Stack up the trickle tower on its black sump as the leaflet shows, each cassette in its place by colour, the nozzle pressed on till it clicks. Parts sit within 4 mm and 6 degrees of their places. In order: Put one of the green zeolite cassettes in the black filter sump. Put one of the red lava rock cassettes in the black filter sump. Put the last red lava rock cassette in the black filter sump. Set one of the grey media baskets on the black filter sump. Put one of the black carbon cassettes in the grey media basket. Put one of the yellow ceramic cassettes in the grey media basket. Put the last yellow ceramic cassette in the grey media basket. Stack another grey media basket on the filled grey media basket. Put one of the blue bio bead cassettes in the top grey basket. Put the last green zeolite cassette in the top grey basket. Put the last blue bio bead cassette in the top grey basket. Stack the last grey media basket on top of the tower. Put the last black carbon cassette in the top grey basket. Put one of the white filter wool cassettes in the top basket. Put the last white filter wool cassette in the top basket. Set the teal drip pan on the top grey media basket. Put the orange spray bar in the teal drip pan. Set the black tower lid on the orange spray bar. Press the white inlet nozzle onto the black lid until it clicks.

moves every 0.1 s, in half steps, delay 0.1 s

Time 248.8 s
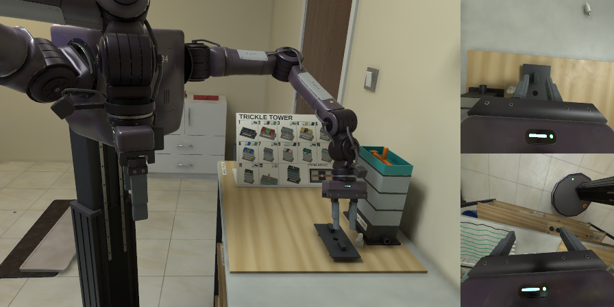C520 R466565370500600500462500593094e393488358 L584623451502591459400500495034e546522535

L500522500
L502544500
L500550502
L498544500
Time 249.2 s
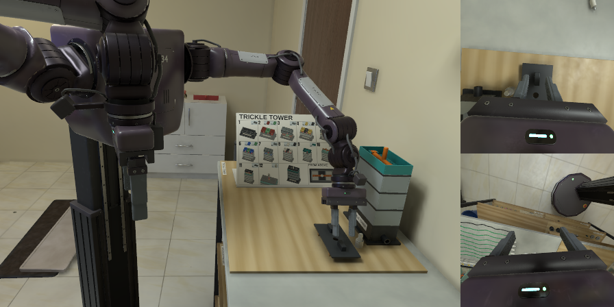C520 R466565370500600500462500593094e393488358 L585630451502591460400500495034e547525533

L498534500
L498522502
hold
L498500500
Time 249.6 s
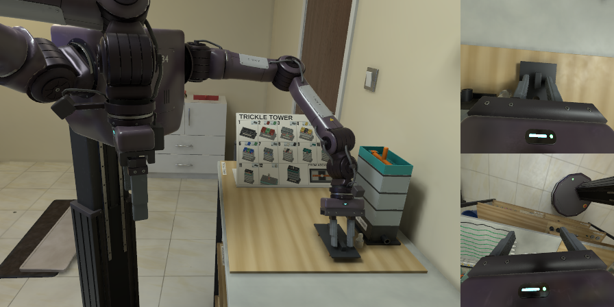C520 R466565370500600500462500593094e393488358 L585637451502591459400500495034e547529531

hold
hold
L498500502500500500466
hold
hold
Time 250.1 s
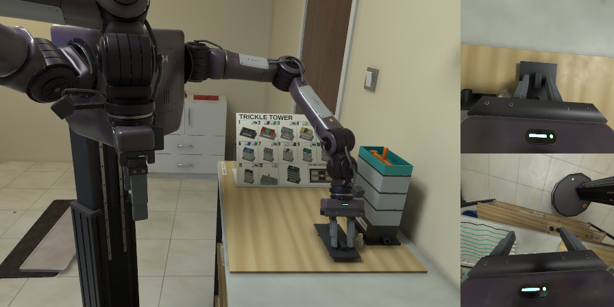C520 R466565370500600500462500593094e393488358 L585637451502591459400500495034e547529530

hold
hold
hold
L498494500
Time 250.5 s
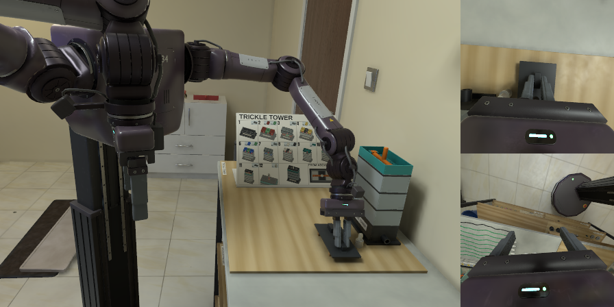C520 R466565370500600500462500593094e393488358 L585637451502591459400500495013e547529530

L498474500
L498450500
L498424500e497466517
L496406503e495456521
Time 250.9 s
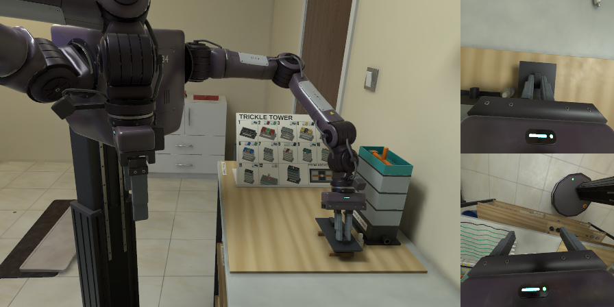C520 R466565370500600500462500593094e393488358 L585630451502591459400500495013e547527533

L496394503500500500500e494454523
L496388503e491458520
L498384500
L501386504
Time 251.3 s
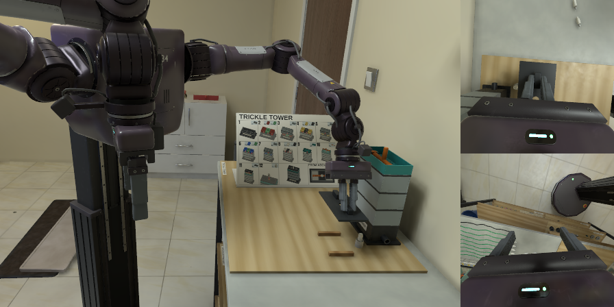C520 R466565370500600500462500593094e393488358 L585606452503591459400500495013e545517539

L508388511500500500500
L514396522
L522410535
L532424547500498500500e491474508
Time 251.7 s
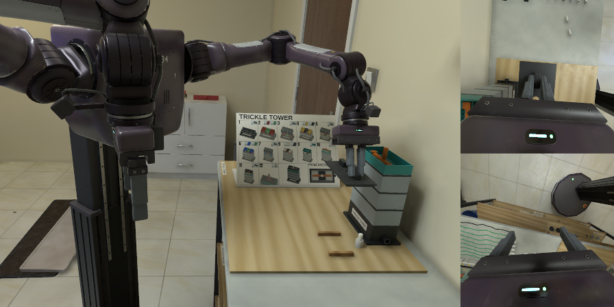C520 R466565370500600500462500593094e393488358 L587582455503591459400501495013e542510544

L545440561e491478508
L553454570e494484503
L548466565
L540474554500498500500
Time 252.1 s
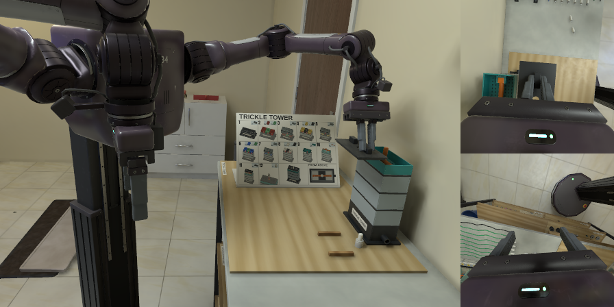C520 R466565370500600500462500593094e393488358 L598570469503591459400500494013e540506547

L527482538
L514488522
L506492511
hold
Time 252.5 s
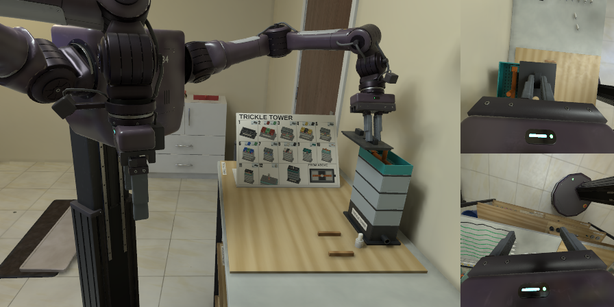C520 R466565370500600500462500593094e393488358 L604567476503591458400500493013e539505548

hold
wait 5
L494496501
hold
hold
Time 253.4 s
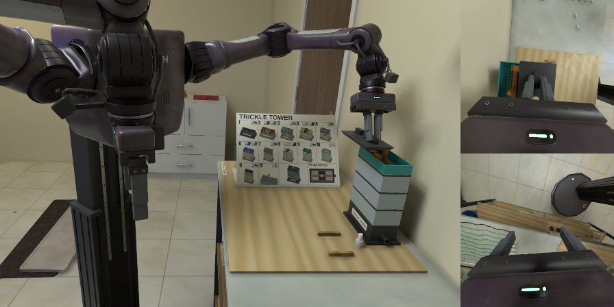C520 R466565370500600500462500593094e393488358 L604567476503591459400500493013e539505548

hold
L520502499502500502500
L542504499503500504500
L555506499505500503500
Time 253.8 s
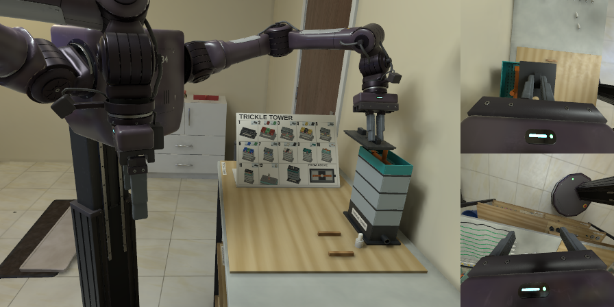C520 R465565371500600500462500593094e393488358 L607567476502591459400499493013e540504545

L557508498505500503500
L547506500
L533504501502500502500
L514508502503500504500
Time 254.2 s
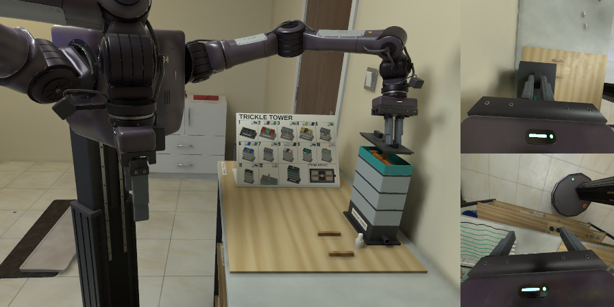C520 R466565370500600500462500593094e393488358 L619570476499592461400496493013e545503527

L500514500503500504500
L494520503503500504500
L495522505
L495524505500500502500
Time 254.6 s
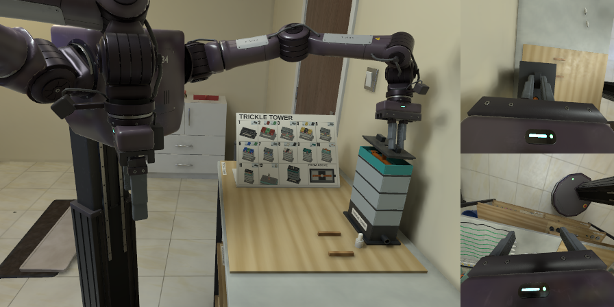C520 R466565370500600500462500593094e392488358 L621573476496593463400493494013e547505517

L492522503
L496512499
L497506496500500498500
L495504497499500492500
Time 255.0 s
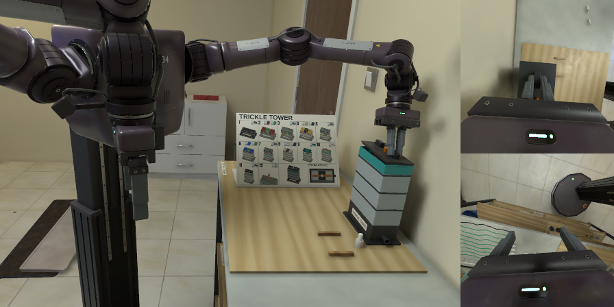C520 R466565370500600500462500593094e392488358 L621577476495593463400492494013e548507516

L494504499496500487500
L492504503494500489500
L492502503
L494500501
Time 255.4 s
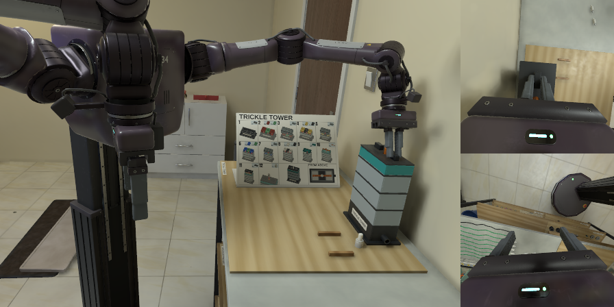C520 R466565371500600500462500593094e392488358 L621579477502592460400500494013e547508528

hold
hold
hold
L494500501500500500521
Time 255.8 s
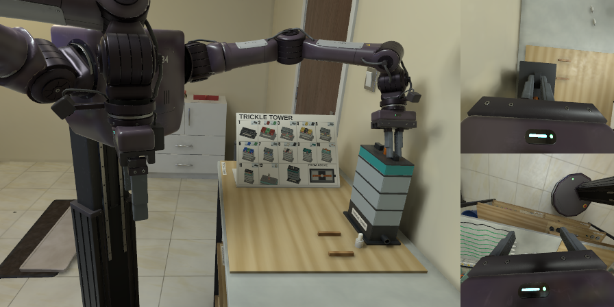C520 R466565370500600500462500593094e393488358 L620579476502592460400500494013e547509529

hold
hold
hold
hold
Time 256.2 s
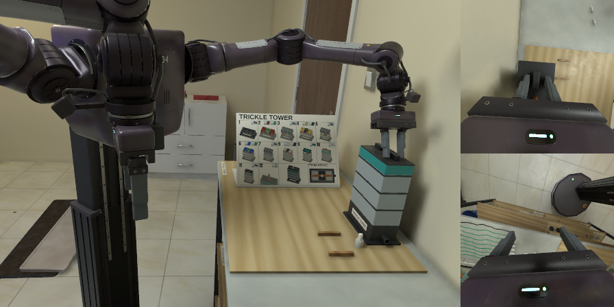C520 R466565370500600500462500593094e393488358 L620579476502592460400500494034e546509529

hold
L496494501
L496472501
L494450499500498500500
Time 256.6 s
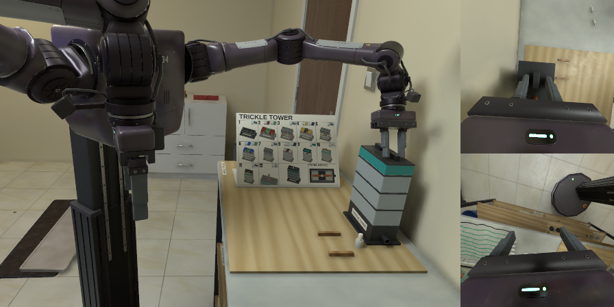C520 R466565370500600500462500593094e393488358 L620578476502592460400500494034e546509529

L485446493500484500500
L475454484500468500500
L468460481500454500500e484494551
L465460475500442498500
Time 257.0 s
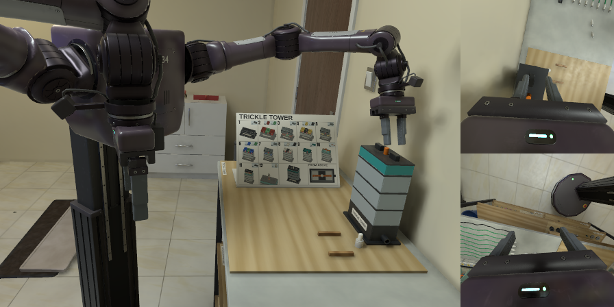C520 R466565370500600500462500593094e392488358 L617567474509592461403500477034e545505534

L463464472500438498500
L461470472500440500500
L463478472498444500500
L465486475498450500500e500484490
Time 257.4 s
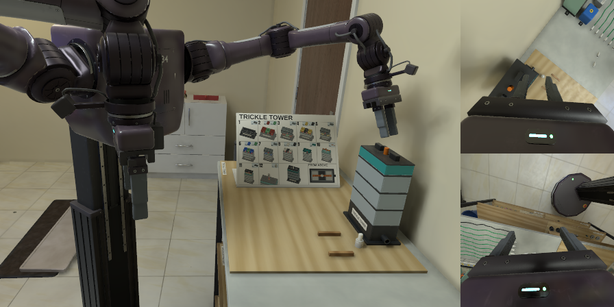C520 R466565370500600500462500593094e393488358 L610560468527591469423501436034e541505543

L468498481500456500500
L471506485500460500500
L476522488500460500500
L480534491500460500500
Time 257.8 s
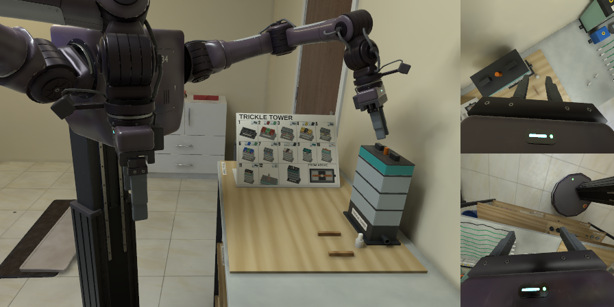C520 R466565370500600500462500593094e393488358 L603561464536591480449501414034e542503541

L485554493498462500500
L487574496498466500500
L492596499500480500500e512522478
L496612501
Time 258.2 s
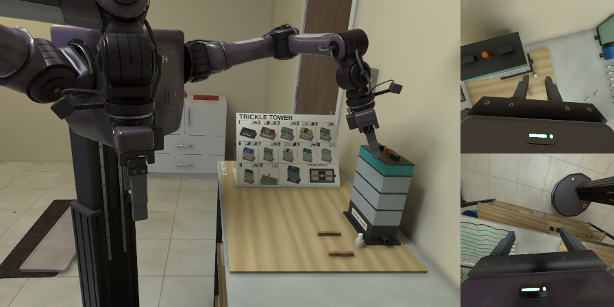C520 R466565370500600500462500593094e393488358 L601575462540591490474500403034e544506537

L498618502
L499620504
L498620502e510538478
L498614502
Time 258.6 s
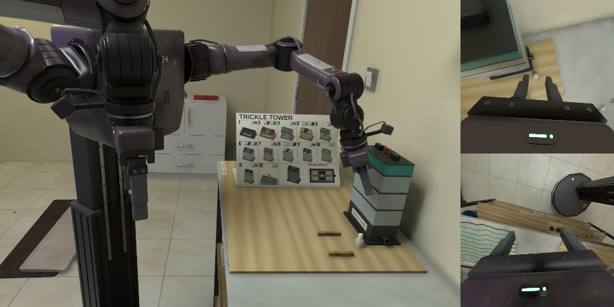C520 R466565370500600500462500593094e393488358 L601602462540591491476501403034e546515535

L498598500
L498580500
L498554502
L498532502
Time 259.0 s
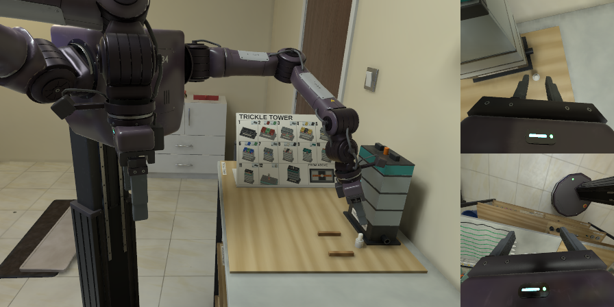C520 R466565370500600500462500593094e393488358 L601623462540591491475501403034e548523530

L498514502
hold
L498498500500498500500
hold
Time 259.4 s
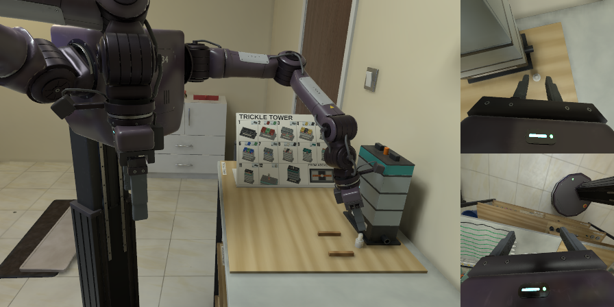C520 R466565370500600500462500593094e393488358 L601626462540591490475501403034e548525529

hold
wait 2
L498498502
L499498504
hold
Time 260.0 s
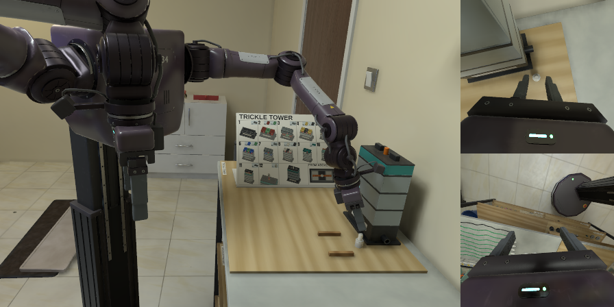C520 R466565370500600500462500593094e393488358 L601626462540591491476501403034e548525529

hold
hold
L502514500498500500508
L504532501e503512481
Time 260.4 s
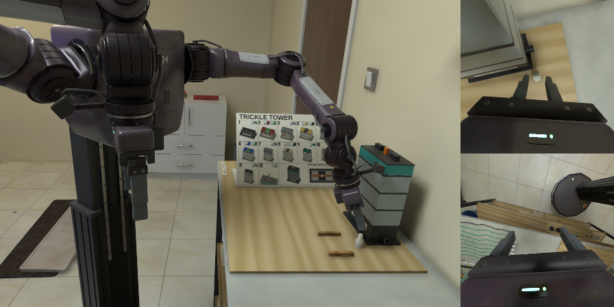C520 R466565370500600500462500593094e393488358 L601627462540591490476500403034e548525529

L502540502
L500538500
L498536500
L496532501
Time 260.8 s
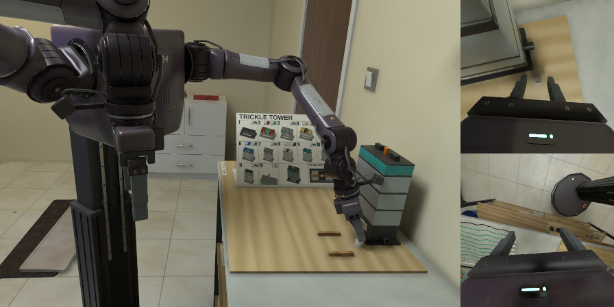C520 R466565370500600500462500593094e393488358 L602636462539591490476500403042e548528526

L498524500
L498514500
L498506500
hold
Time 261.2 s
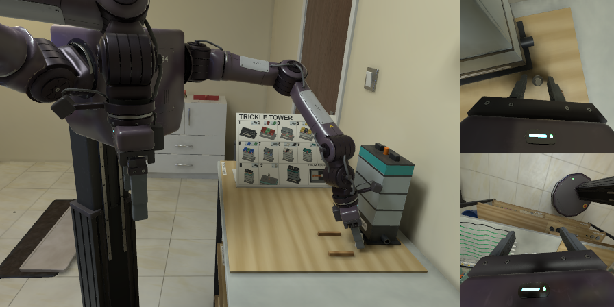C520 R466565370500600500462500593094e393488358 L602641462540591490476500403042e548532524

hold
L496498503500502500460
L498498502500500500460
L498498502500500500460
hold
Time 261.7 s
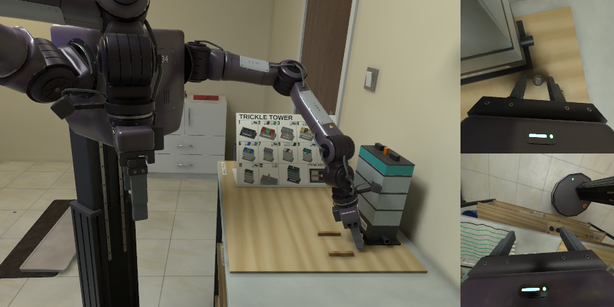C520 R466565370500600500462500593094e393488358 L602641462540591490476500403042e548532524

L498498500500500500460
hold
hold
hold
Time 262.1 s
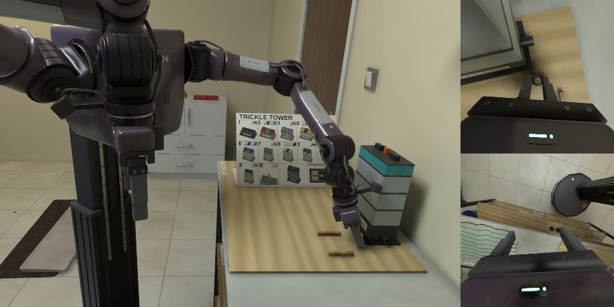C520 R466565370500600500462500593094e393488358 L602641462539591490475500403021e548532524

L498494500
L498474500
L498446502e502472510
L498418502e501458518
L496396503e500456526
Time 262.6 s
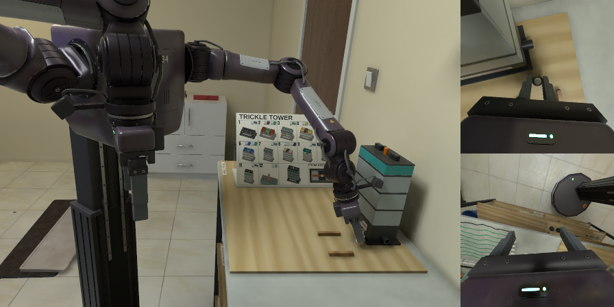C520 R466565370500600500462500593094e393488358 L602635462540591490475500403021e548528526

L496382501e496452523
L498376500e495456519
L500374500e494456513
L498376502e493458509
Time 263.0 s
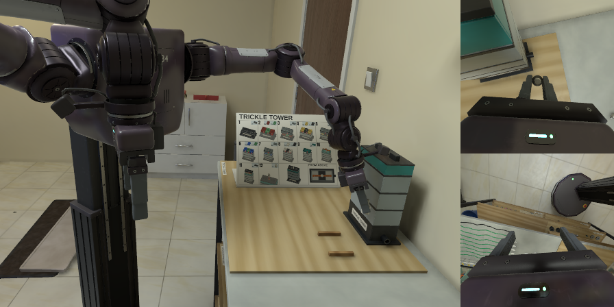C520 R466565370500600500462500593094e393488358 L602610462540591489475499403021e547518533

L500372502e493458505
L501374504500502500500e492458503
L506386513502516500500e488466514
L516400524502534500500e486476525
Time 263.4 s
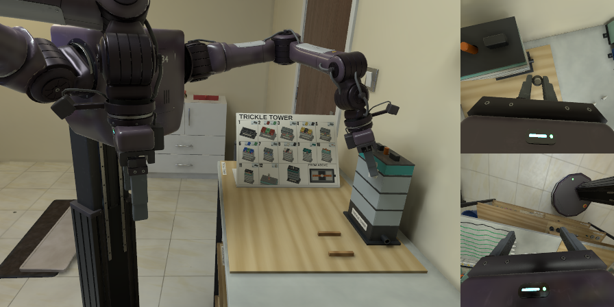C520 R466565370500600500462500593094e393488358 L602582463540591489474499403021e544509537

L527420538500544500500e484488535
L537444550500550500500e485496533
L545466563500556500500e488500526
L551482570500558500500
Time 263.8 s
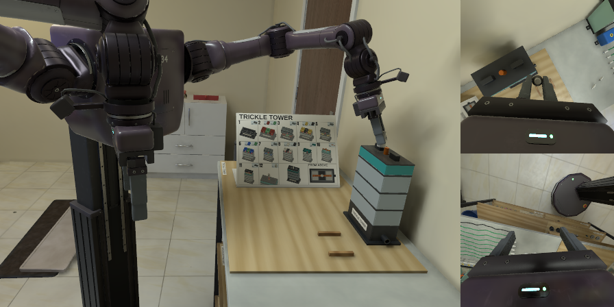C520 R466565370500600500462500593094e393488358 L608565470534591478445500416021e540505545

L548494565500552498500
L540504556500542498500
L522516535502524498500
L507522515502510498500
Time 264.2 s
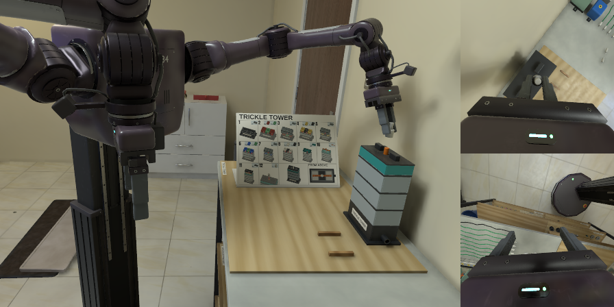C520 R466565371500600500462500593094e393488358 L619563485523591466417499443021e540506547

L499516504
L496504501
L496500501
hold
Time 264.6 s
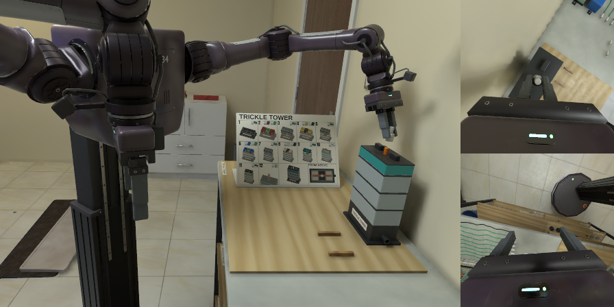C520 R466565370500600500462500593094e393488358 L620567487522591465415501447021e540507548

hold
hold
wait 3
L494496499
hold
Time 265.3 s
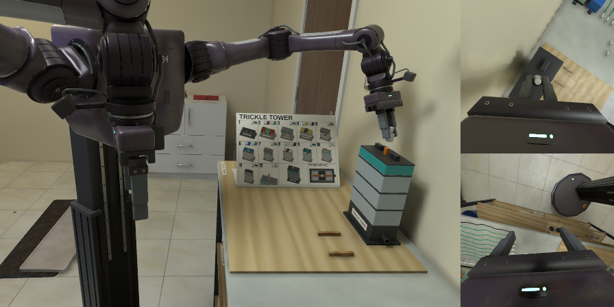C520 R466565370500600500462500593094e393488358 L620567487522591465415501447021e540507548

hold
hold
L496506501500500502500
L496514501500498502500
L496518501
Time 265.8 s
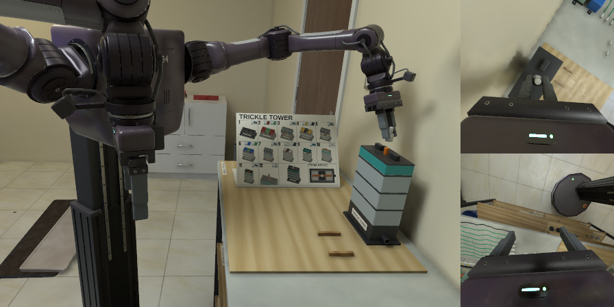C520 R466565370500600500462500593094e393488358 L620567487522591465415500447021e540508547

L496516501
L496514501
L496512501
L496510501
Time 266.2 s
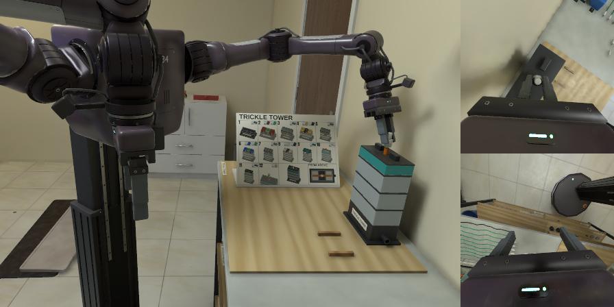C520 R466565370500600500462500593094e393488358 L620572487521591466416500446021e540509548

L496508501
hold
L496508501
hold
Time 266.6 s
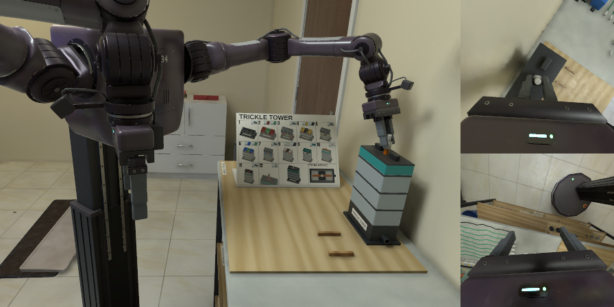C520 R465565370500600500462500593094e393488358 L620573487522591465416500446021e540510548

hold
L496500501
L496494503
L498492502
hold
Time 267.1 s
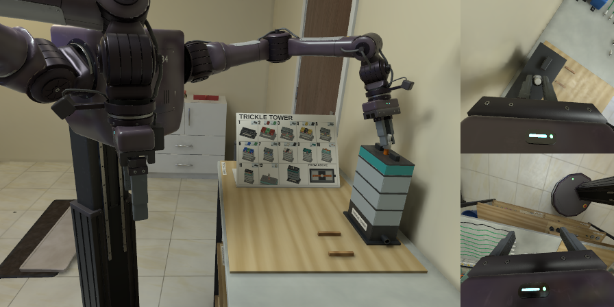C520 R466565370500600500462500593094e393488358 L620573487522591466416500446021e540510548

L496496501
L496502501
L496506501
L496508499
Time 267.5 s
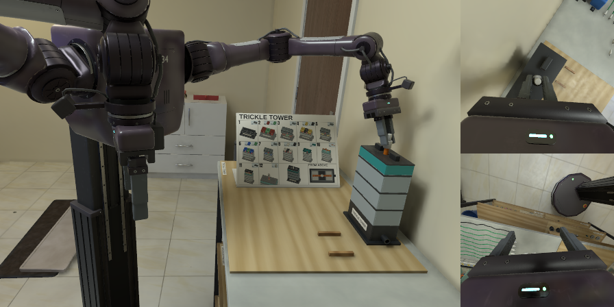C520 R466565370500600500462500593094e393488358 L620573487522591466416500446021e540510548

hold
L496500501
hold
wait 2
L496504501
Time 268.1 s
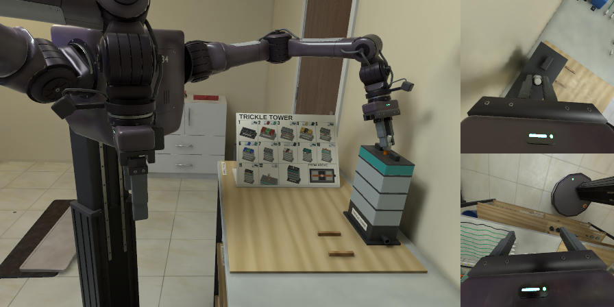C520 R466565370500600500462500593094e393488358 L620574487522591466416500446021e540510548

L494510503
L494516503
L494522503
L496520501
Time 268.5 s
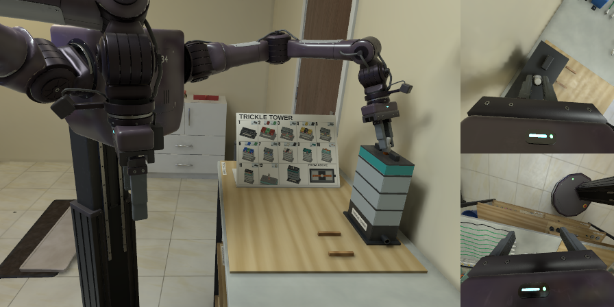C520 R466565370500600500462500593094e393488358 L620575487522591465416500446021e540511549

L494522501
L494524501
L496518503
hold
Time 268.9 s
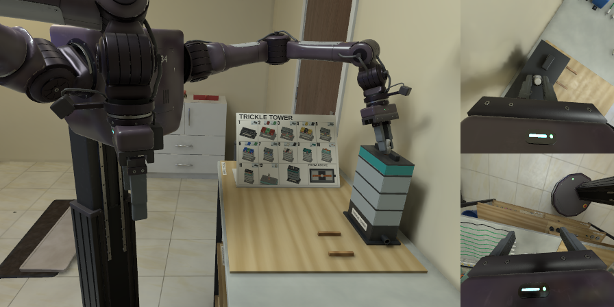C520 R465565370500600500462500593094e393488358 L620577487523591465416501446021e540512549

hold
L494510501
L494502501
L496498501
L496494501
